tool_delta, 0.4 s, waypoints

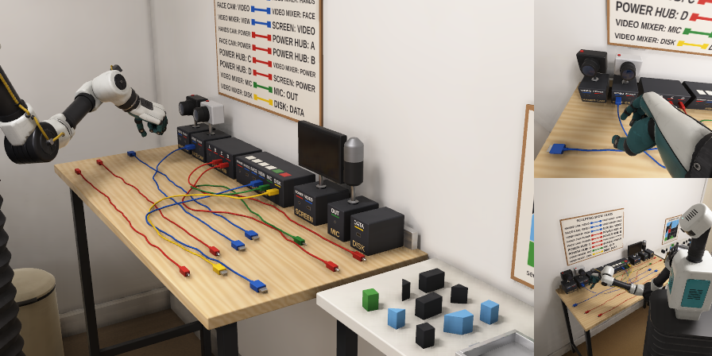R -347 495 1987, -10 87 48, 98 -1 22, 19, tips 15 23 125, 15 71 125, 6 44 74, -10 40 66, -21 39 59. Base. Camera 600, -1 31 95, 100 3 0

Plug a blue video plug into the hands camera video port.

R570450583517502470501t500500500i500500500m500500500r500500500l500500499 B500500500
